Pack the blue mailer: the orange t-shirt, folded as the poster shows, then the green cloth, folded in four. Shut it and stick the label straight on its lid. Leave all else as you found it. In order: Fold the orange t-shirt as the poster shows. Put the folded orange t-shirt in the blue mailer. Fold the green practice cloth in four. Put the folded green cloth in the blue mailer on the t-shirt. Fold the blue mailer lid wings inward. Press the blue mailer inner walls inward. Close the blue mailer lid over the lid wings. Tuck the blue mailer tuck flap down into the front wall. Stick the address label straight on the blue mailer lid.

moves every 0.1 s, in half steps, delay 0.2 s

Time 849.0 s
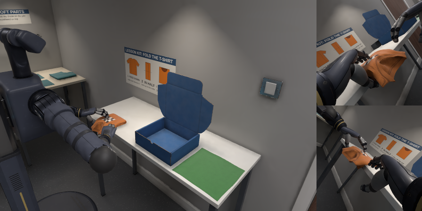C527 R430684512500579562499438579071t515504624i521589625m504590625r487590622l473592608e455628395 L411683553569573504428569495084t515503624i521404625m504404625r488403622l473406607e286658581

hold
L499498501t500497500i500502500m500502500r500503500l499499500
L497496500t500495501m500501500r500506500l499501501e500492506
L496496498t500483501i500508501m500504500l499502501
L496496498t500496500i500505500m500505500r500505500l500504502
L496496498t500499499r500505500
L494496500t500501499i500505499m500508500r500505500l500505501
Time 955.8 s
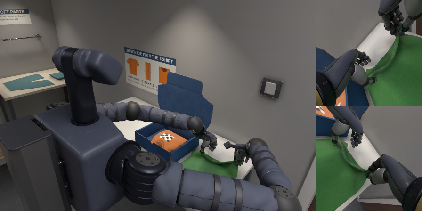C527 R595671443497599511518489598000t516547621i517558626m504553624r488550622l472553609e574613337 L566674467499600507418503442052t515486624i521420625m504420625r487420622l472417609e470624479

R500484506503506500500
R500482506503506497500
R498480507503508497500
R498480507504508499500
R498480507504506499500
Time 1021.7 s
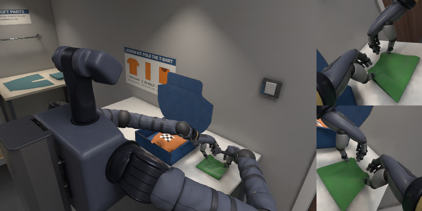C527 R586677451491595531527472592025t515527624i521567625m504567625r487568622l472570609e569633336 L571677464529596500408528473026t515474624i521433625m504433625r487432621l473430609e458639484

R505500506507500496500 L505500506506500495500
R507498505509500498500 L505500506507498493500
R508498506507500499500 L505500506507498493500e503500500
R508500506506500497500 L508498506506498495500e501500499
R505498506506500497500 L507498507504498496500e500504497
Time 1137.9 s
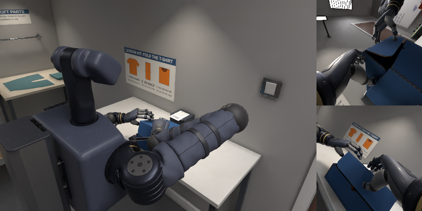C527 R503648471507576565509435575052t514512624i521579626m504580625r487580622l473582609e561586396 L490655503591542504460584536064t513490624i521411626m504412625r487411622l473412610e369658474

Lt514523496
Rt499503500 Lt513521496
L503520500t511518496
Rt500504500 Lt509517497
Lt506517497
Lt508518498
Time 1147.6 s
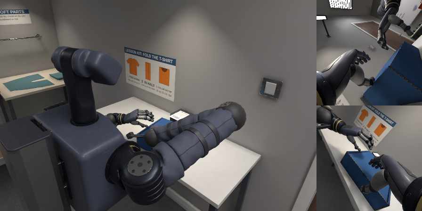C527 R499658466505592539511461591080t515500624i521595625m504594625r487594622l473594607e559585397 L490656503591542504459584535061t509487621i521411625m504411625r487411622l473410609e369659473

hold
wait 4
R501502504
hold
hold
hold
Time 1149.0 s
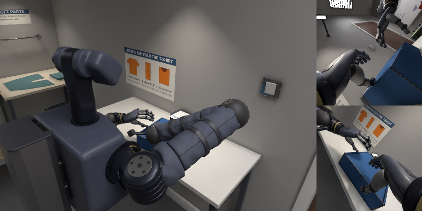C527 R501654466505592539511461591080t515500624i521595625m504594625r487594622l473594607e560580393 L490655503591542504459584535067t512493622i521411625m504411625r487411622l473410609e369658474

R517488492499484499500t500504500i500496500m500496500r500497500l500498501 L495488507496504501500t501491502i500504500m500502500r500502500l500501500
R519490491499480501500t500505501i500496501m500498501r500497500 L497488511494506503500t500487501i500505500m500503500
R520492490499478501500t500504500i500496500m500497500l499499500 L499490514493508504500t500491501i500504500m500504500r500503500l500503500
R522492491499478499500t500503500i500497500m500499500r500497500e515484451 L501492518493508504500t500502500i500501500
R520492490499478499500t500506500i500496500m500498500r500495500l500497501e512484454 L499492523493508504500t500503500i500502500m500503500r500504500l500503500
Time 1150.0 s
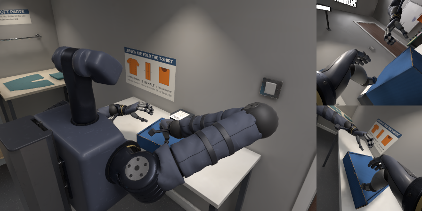C527 R511648460491593536475463590059t515510624i521583625m504585625r487584622l473584609e568572369 L489650513587547486459586529054t515487624i521419625m504419625r487418622l473417609e375651485

R520494492497476500500t500504500i500495500m500495500r500495500l500495500 L502498536493510504500t500494500i500504500m500503500r500504500l500503500
R519496491497476500500t500504500m500495500r500496500 L503498533493510504500t500500501i500501500m499500500l500503500
R519496491497476500500t500504500i500495500m500495500r500495500l500495500 L501500531491510502500t500496500i500503500m500502500r500504500l500504500
R517496492497476500500t500504500m500495500 L501502528491510502500i500503500m500503500
R516498494499476499500t500504500i500495500m500495500r500495500l500496500 L500502527491510502500i500502500m500501500r500503500l500503500
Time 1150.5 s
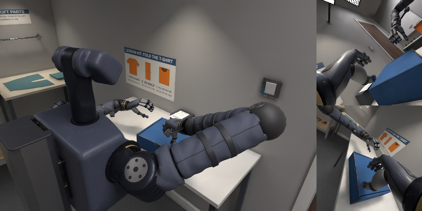C527 R517646458484594531454465582046t515516625i521577625m504577625r487577622l473579609e567569363 L489649522584548473459587527048t515484625i521422626m504420625r487423622l473421609e384649491

R516498494499478499500t500504500m500496500 L500504527493508501500t500493499i500504499m500502500
R516498494497480500500t500504500i500495500m500495500r500496500l500496500 L502504526492508500500t500497500i500504500m500505500r500503500l500502500
R512500495497480500500t500504500m500497500 L500506524493508501500m500505500
R510500496500480500500t500504500i500498500m500499500r500497500l500496500 L502506523493508501500i500502500m500505500r500502500l500502500
R509500495500482500500i500498500m500498500 L500506521494508500500t500497500m500499500
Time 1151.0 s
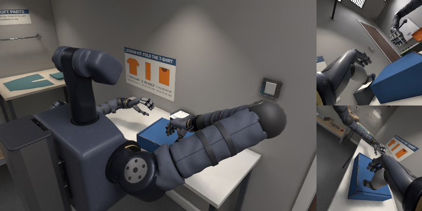C527 R520646456478594525437467571034t515522625i521570625m504570625r487571622l473573609e567568363 L489650529580546462460589523036t515478624i521428625m504426625r487427622l473425609e394648495

R509500495497484500500t500503500r500497500l500497500 L501504518494506500500t500492499i500503500m500501500r500501500l500502500
R507500496497488500500t500507498i500496499m500497499 L501504516496506501500t500499500i500501500r500501500
R506500497500490500500t500502500i501500500m500499500e504510502 L501504513496504501500t500496499i500503500m500503500
R503500497500494500500t500505499i500498500m500499500e504510499 L501502507t500504500i500499500
Rt500499500i500501500 L501500501500502500500i500499500
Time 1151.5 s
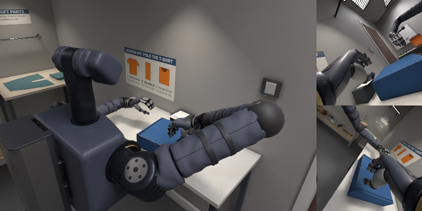C527 R523646454475595521428468561024t515528624i521567625m504568625r487568622l473569609e567569365 L489651534578544455461590521030t515474624i521430625m504428625r488429622l473427609e403645498

Rt500504499i500498500m500498500 Lt500503501
Rt500498500i500500501m500499500
Rt500498501
hold
R499498499
Ri500500499
hold
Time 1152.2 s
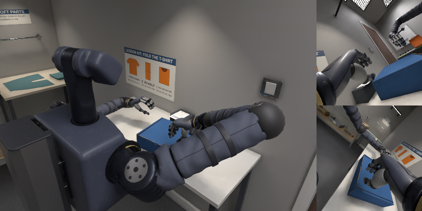C527 R523645454475595521428468561025t515527624i521567626m504566625r487568622l473569609e567569364 L489651534577544454461590521032t515477625i521429625m504430625r488429622l473427609e404645498

hold
hold
B501500500
B510500500
B524500500
B538500500
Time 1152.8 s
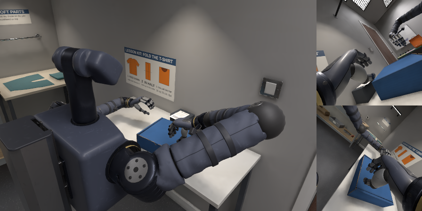C527 R523645454475595521428468561025t515527624i521567625m504566625r487568622l473569609e568569366 L490651534577544454461590521032t515476625i521429625m504430625r488429622l473427609e405645499

R507506507 L507508507 B546500500
B546500500
B537500500
B522500500
hold
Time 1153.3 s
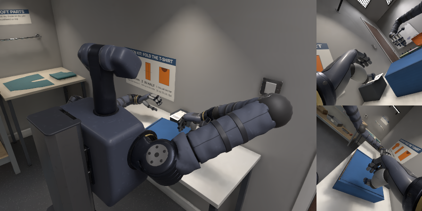C527 R538646471475595520428468561025t515527624i521567625m504566625r487568622l473569609e583569382 L505652551577544454461590521032t515476625i521429625m504430625r488429622l473427609e420645516

hold
hold
hold
hold
hold
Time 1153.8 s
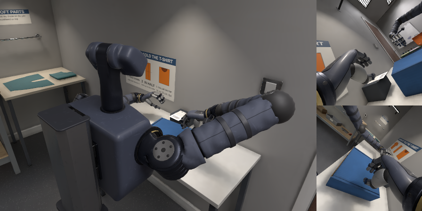C527 R539645473475595521428468561025t515527624i521567625m504566625r487568622l473569609e584569383 L506651553577544454462590521032t515476625i521429625m504430625r488429622l473427609e421645517

hold
L500504497i500501500
L504514499r500501500l500501500
L507520499
L507520499t500498500r500501500
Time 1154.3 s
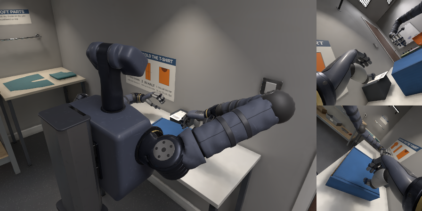C527 R539645473475595521428468561025t515527624i521567625m504566625r487568622l473569609e584569383 L506652553578544454462590521032t515477625i521430625m504430625r488429622l473427609e422645517

L509520495501500499500t500499500m500501500
L510522493t500499500m500500501r500501500l500501500
L512524495500500497500i500501500m500501500
L514522495t500499500i500499500r500501500l500501500
L515520492i500501500m500502500
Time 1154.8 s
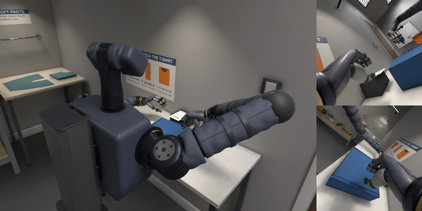C527 R540645473475595521428468561025t515527624i521567625m504566625r487568622l473569609e584569383 L509658552578543455462590521030t515475625i521430625m504430626r488430622l473428609e426647516

L515518492i500499500m500501500r500501500l500501500
L516516491t500495499i500502500m500501500
L516514491t500499500i500499500
L516514491i500502500m500501500
L516510491
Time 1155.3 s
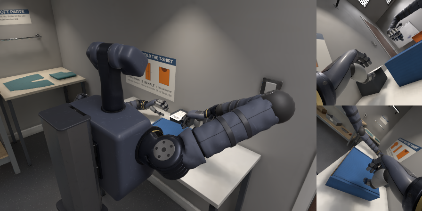C527 R540645473475595521428468561025t515527624i521567625m504566625r487568622l473569609e584569383 L513663550578542455463591521027t515473624i521431625m504432625r488431622l473429609e430649515

L513506491
L512504492
hold
hold
L500500500
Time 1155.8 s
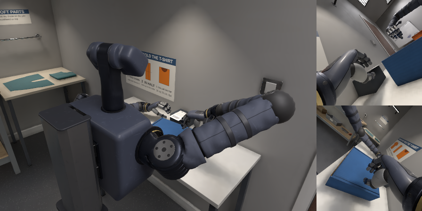C527 R540645473475595521428468561025t515527624i521567625m504566625r487568622l473569609e584569383 L517666548578543454463591521026t515473624i521432625m504432625r488432622l473429609e432650514

hold
Li500501500r500501500l500501500
L503500497
L509500495t500499500i500499500r500501500l500501500
L512500492i500501500m500501500l500501500
L512500492i501500500r500501500l500501500
L515500492t500495499i500503500m500502500
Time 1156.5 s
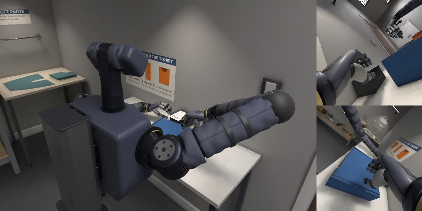C527 R540645473475595521428468561025t515527624i521567625m504566625r487568622l473569609e584569383 L519666547578542455463591521025t515473625i521433625m504433625r488433622l473430609e432650514

L516500491t500499500i500502500r500501500l500502500
L515500489t500496499r500501500
L515502489t500501500i500499500r500501500
L515500492i500501500m500501500r500501500
L513500491i500499500r500501500
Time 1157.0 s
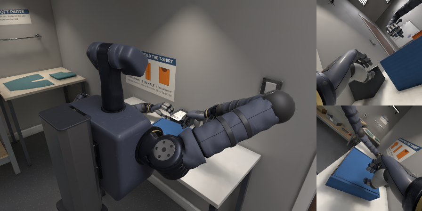C527 R540645473475595521428468561025t515527624i521567625m504566625r487568622l473569609e584569383 L523666544578543455463591521020t515469624i521435625m504435625r488434622l473432609e433651513

L512500492t500496499i500502499
L509500495t500501500i500499500
L506500497t500497500i500502500m500501500
L501500499t500494499i500503500m500502499
Lt501491498i500505499m500503499
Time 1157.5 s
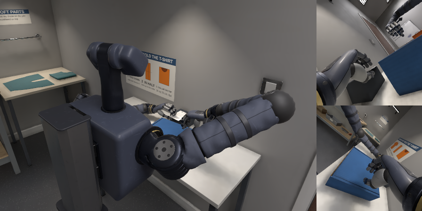C527 R540645473475595521428468561025t515527624i521567625m504566625r487568622l473569609e584569383 L526666543578543455463591521020t515470624i521435625m504436625r488435622l473433609e434652513

Lt500500501i500502500m500502500r500503500l500504500
Lt500502500i500499500m500500501
Lt499505502i500499501m500501501l500503500
Lt500499500
Lt500500501i500501501m500504500r500503500l500503500
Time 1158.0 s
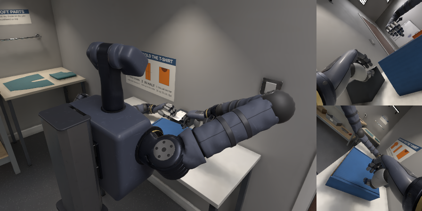C527 R540645473475595521428468561025t515527624i521567625m504566625r487568622l473569609e584569383 L526666543578543455463591521014t515467624i521438625m504438626r488438622l473436609e434652513

Lt500498500i500501500m500502500r500503500
Lt500494499i500504499m500503499
Lt500499500i500502500m500501500
Lt500496499i500503499m500502499r500503500l499503500
Lt500502500i500500501m500499500
Lt500497499i500502499m500501499
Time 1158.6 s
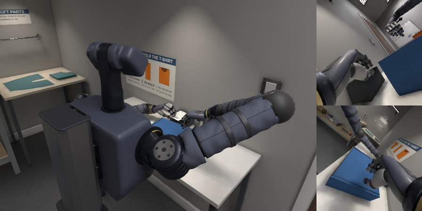C527 R540645473475595521428468561025t515527624i521567625m504566625r487568622l473569609e584569383 L526666543578543455463591521007t515463624i521441625m504442625r488441622l473439609e434652513

Lt500500501i500502501m500502501
Lt500499500i500501499m500501500
Lt500496499i500503499m500501500
Lt500499500i500502500r500504500l500504500
Lt500496499i500503500m500502500r500505500l500505500
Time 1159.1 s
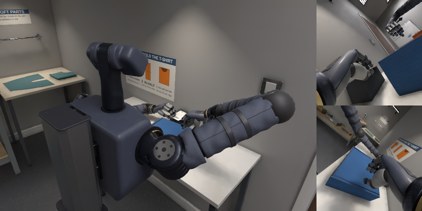C527 R540645473475595521428468561025t515527624i521567625m504566625r487568622l473569609e584569383 L526666543578543455463591521004t515462624i521443625m504443625r488443622l472442609e434652513

Lt500499501i500503501m500504500r500505500
Lt500498501m500504500r500501500
Lt500497501i500499500m500505500
Lt500497499i500502499m500500499r500502499l500502500
Lt501493497i500504498m500501499
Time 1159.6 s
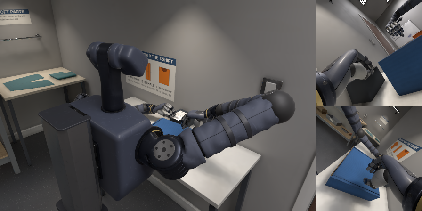C527 R539645473475595521428468561025t515527624i521567625m504566625r487568622l473569609e584569384 L525666543578542455463591521000t515461625i521446626m504446626r487447622l472447609e434652513

Lt501490495i500507498m500502498
hold
Lt501490496i499506498m500503499l500501500
Lr501502499
hold
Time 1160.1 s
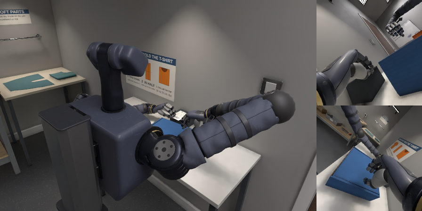C527 R540645473475595521428468561025t515527624i521567625m504566625r487568622l473569609e584569383 L526666543578542455463591521000t515459624i522447625m504446625r487447622l472449609e434652513

hold
Lr500502499
hold
hold
L500500500
L500498500
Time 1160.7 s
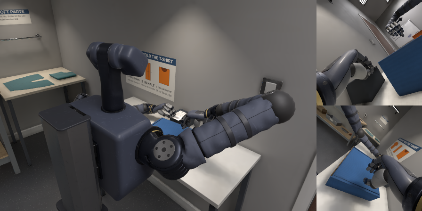C527 R540645473475595521428468561025t515527624i521567625m504566625r487568622l473569609e584569383 L526666543578542455463591521000t515459624i521447625m504446625r487447622l472449609e434652513

L500496500
L500494500
L500490500
L500488500
L500488500
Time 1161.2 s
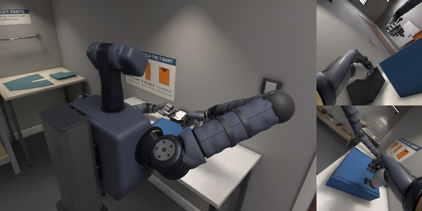C527 R540645473475595521428468561025t515527624i521567625m504566625r487568622l473569609e584569383 L526665543578543455463590521000t515459623i521447625m504447625r487448621l472449609e434652513

L500488500
L500488500
L499488501
L499490501
L500490500
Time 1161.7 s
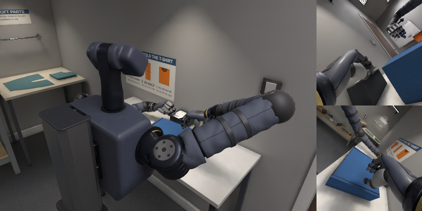C527 R540645473475595521428468561025t515527624i521567625m504566625r487568622l473569609e584569383 L526662543578543455463590521000t515459623i521447625m504447625r488448621l472449609e433651513

L501490501
L501490501
L501492501
L500494500
L500496500
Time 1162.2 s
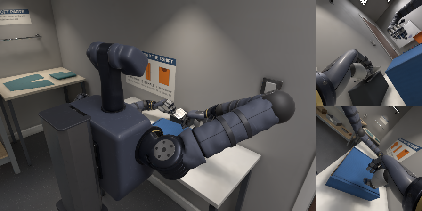C527 R540645473475595521428468561025t515527624i521567625m504566625r487568622l473569609e584569383 L526659543578543455463590521000t515459623i521447625m504447625r488448621l472449609e432650514

Lr500500501
hold
hold
L500490497r500502499
R501502499499500499500t500501500i500501500r500499500e501504499 L500480497
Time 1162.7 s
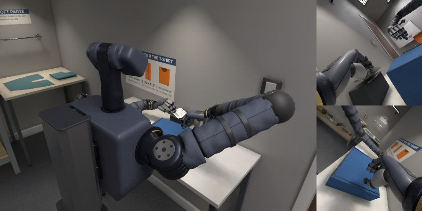C527 R540645473475595521428468561025t515527624i521567625m504566625r487568622l473569609e584569383 L526659543578543455463591521000t515459623i521447625m504447625r487448622l472449609e432650514

R502504496497500497500i500499500e503504497 L497476497
R502502496497500497500i500501500e501502499 L494476497
R503502497i500499500e501502499 L494476497
R503504497497498497500i500501500l500499500e501502499 L495476494
R503504497t500505499i500499500m500499500e500502500 L492476491
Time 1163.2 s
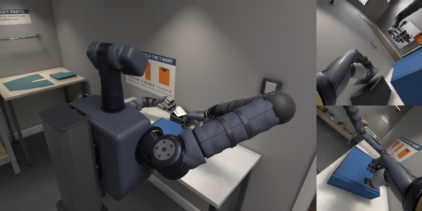C527 R540646472477595519427470562024t515528624i521567625m504566625r487567622l473569609e585570383 L525653542578543455463590521000t515459623i521447625m504447625r487449622l472449609e429649515

R502504496499500496500t500501500i500498500r500499500l500498500e500500500 L492478488
R502504496497500494500t500503499i500499500 L490480482
R503504494496500496500t500499500i500498500m500499500r500499500e500500500 L488480478
R503504494496498496500t500503500i500499500e501504499 L489482470
R504504496497498497500t500499500m500499500r500499500e500502500 L488482463
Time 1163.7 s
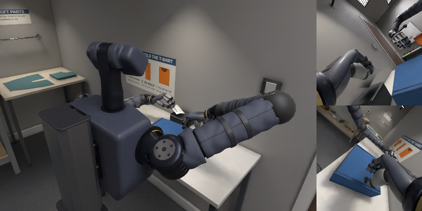C527 R541647471481597516425475562020t515530624i521565625m504565625r488566622l473567609e585570383 L523647538578543455463590521000t515459623i521447625m504447625r487449622l472449609e422650514

R504506496496500496500t500502500e500500500 L485484460
R503506494496500496500t500499500i500499500m500499500r500499500l499499500 L484486461
R502506496497498494500t500503500 L485492460501500499500
R503506494497498494500t500499500i500499500m500499500r500499500l500498500e500500500 L486496461501498499500
R504504496496500496500t500502500l500499500e501502499 L486498461503496500500
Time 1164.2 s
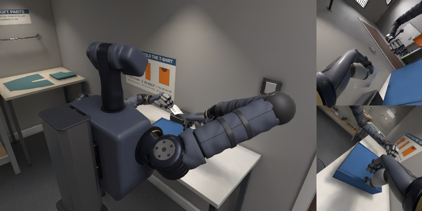C527 R542649470485598513424480561018t515531624i521564625m504564625r488565622l472567609e585570383 L519643527578543455463590522000t515459623i521447625m504447625r487449622l472449609e411651512

R504504496496500496500t500499500i500499500m500499500r500499500l500499500 L486500461506496500500
R503506494496498496500t500502500e500500503 L486500461508496500500
R503506494496498496500t500499500i500499500m500499500r500499500l500499500e500502500 L485500460507496502500
R504506496496500496500t500502500 L484500461506496500500
R503506494497500494500t500500501i500499500m500499500r500499500l500499500e500500500 L485500462506496500500
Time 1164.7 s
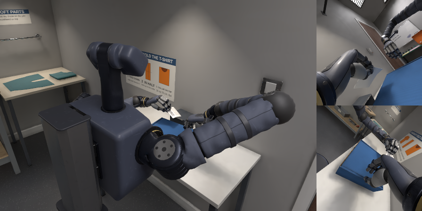C527 R543651468489599509422486561015t515532624i521563625m504563625r488563622l472565609e585570384 L515643517580546461461589525000t515459623i521447625m504447625r487449622l472449609e400651508

R503506494497498494500t500502500r500499500e501502501 L486502461507498502500
R503506494496498496500t499500500i500499500m500499500r500499500l500499500e501502501 L486502461507498502500
R504506496496500496500e501502501 L488502463506496500500
R503504497497500497500i500499500m500499500r500499500l500499500e501502499 L488502463506496500500
R502504496497500497500t501504499e500502500 L488504463506496500500
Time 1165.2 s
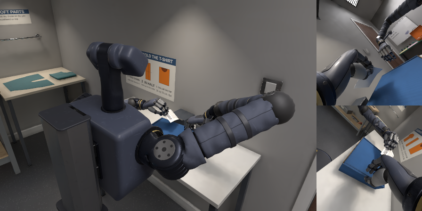C527 R545652467493600506421491561013t515533624i521562625m504562625r488562622l473564609e585570384 L512643507581549467459587529000t515459623i521447625m504447625r487449622l472449609e391649505

R503504494496500496500t500501500i500499500m500499500r500499500l500499500e500502500 L488504465506496500500
R502504496496498496500t501503499e501502501 L489504467504498502500
R503504497499498496500t500499500i500499500m500499500r500499500l500499500e501502501 L490506468504498502500
R503504497499500496500t500502500e501502499 L490506471506496500500
R502504496497500497500t500498501e501504499 L490504471
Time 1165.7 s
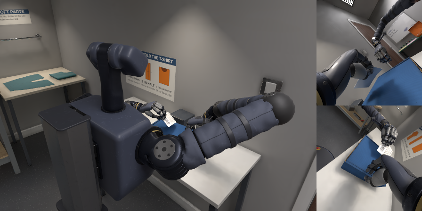C527 R546654466497600503421496561010t515536623i521560625m504560625r488561622l473563609e585571384 L508645497581551472458585532000t515459623i521447625m504447625r487449622l472449609e385647502

R502504496497500497500t500502500i500499500e503506500 L491504473504498502500
R503502497497500497500t500499500e503506500 L491506476504498502500
R503502497t500499500e503506500 L494506478503498500500
R501504499499498499500e503506500 L494504481503498500500
Re501506501 L496502490
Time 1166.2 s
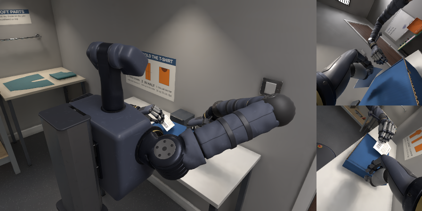C527 R546655465499600501420499561010t515535624i521559625m504560625r488560622l473562609e586572384 L506646490582553476456583534000t515459623i521447625m504447625r487449622l472449609e380646499

R500500500
L500500500
hold
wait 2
L500500500501502499500
hold
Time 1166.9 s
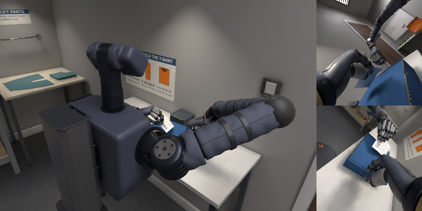C527 R546655465500600500420500560010t515534624i521559625m504560625r488560622l473562609e586573384 L506647489582553477456583534000t515459623i521447625m504447625r487449622l472449609e379646499

L500502500503504497500
L501502499503504497500
L503500500502504496500
L501502499503506494500t501492498i500507498
L503502500504506496500
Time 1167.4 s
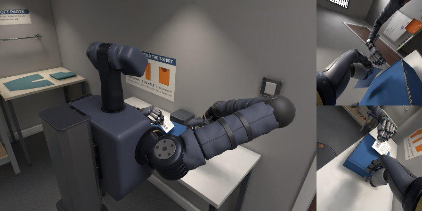C527 R546655465500600500420500560010t515534624i521559625m504560625r488560622l473562609e586573384 L506647489582551476459583538000t515459623i521447625m504447625r487449622l472449609e381648499

L504502499504506496500
L503504497503506494500
L503506497503506494500t501491497i499507497m500503499l500501500
L504506499504506496500
L504506499506506495500
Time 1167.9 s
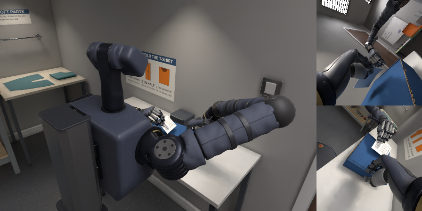C527 R546655465500600500420500560010t515534624i521559625m504560625r488560622l473562609e586573384 L507648488583548473466584543000t515459624i521447626m504447625r487449622l472449609e384651498

L504508499506508495500
L504510499504506496500
L503512497503506494500
L503516497502506496500
L506516497503506497500e515518492
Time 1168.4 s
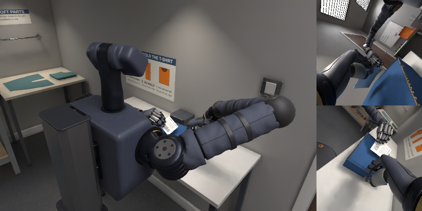C527 R546655465500600500420500560010t515534624i521559625m504560625r488560622l473562609e586573384 L508650488584545469473583549000t515459624i521447625m504448625r487449622l472450609e387655498

L506516497503504497500
L503516497503504497500
L501514499503504497500
L503506500
hold
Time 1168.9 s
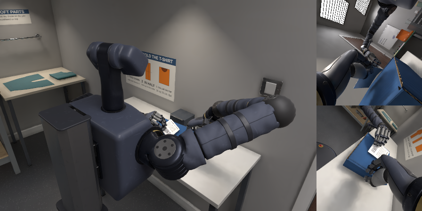C527 R546655465500600500420500560010t515534624i521559625m504560625r488560622l473562609e586573384 L509655487584544467478583552000t515459624i521447625m504448625r487449622l472450609e390658496

hold
hold
Rt504501500i501505501
Rt526512497i502526502m499513505r499505502l500501500
Rt545529485i504554494m499539506r498521504l496512501
Rt545545469i505569478m500577488r496559495l490533496
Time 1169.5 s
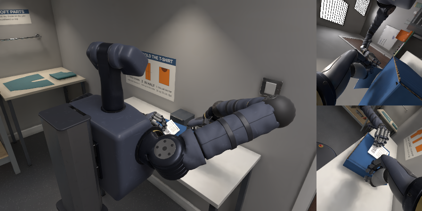C527 R546655465500600500420500560011t518535624i521562626m504560625r488561622l473562609e586573384 L509655487584543467478583552000t515459624i521447625m504448625r487449622l472450609e391659496

Rt522553458i504554474m501576474r496572480l488549484
Rt498544462i502528481r497558474l491543479
Rt490526477i500510492l496524485
Rt491511490i500507493m500507493r500509491l500509493 Lt500490496m501502499
Rt495504497r500503496l500506494
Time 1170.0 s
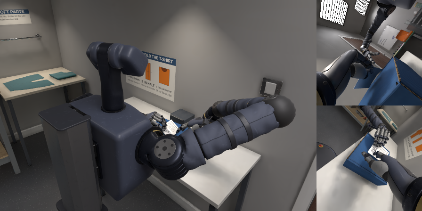C527 R546655465500600500420500560031t563597579i527638603m504649607r482639605l460614594e586573384 L509655487584543467478583552000t515459624i521447625m504448625r487449622l472450609e391659496

Rr500502497e506512495
Re513532488
Rt499500501e519548485
Re521556484
Re518556484
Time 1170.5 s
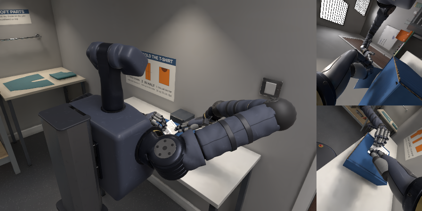C527 R546655465500600500420500560029t556604573i527644597m504653602r482644598l460622586e589579382 L509655487584543467478583552000t515459624i521447625m505448625r487449622l472450609e391659496

Re515560487
Re512562492
Re509560495
Re508560490
Re504564496
